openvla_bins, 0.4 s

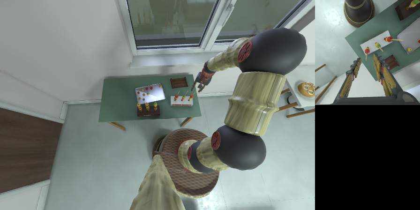R 318 -130 915, 1 34 94, -90 -41 16, 43. Base. Camera 1083, 0 -36 -93

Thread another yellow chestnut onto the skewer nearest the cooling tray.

85 108 103 129 131 138 83 128 128 128
